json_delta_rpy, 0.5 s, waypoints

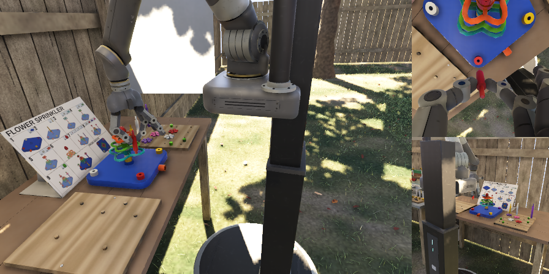R 421 180 194, -2 -3 -100, -57 -82 4, 10, tips 0 -17 175, 30 99 175, 0 17 177, -30 99 175. Base. Camera -105 833 559, 32 -84 -43, -94 -33 -5

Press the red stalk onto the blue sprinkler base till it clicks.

{"arm": {"position": {"x": 0.6, "y": -0.7, "z": -81.2}, "grip": 0.00, "thumb": {"thumb_x": 0.0, "thumb_y": 25.1, "thumb_z": -12.9}, "index": {"index_x": 0.0, "index_y": -0.1, "index_z": 0.1}, "middle": {"middle_x": 0.0, "middle_y": -40.1, "middle_z": -23.3}, "ring": {"ring_x": 0.0, "ring_y": -0.2, "ring_z": 0.1}}, "base": {"forward": -0.1, "left": 0.0, "turn_left": 0.0}}
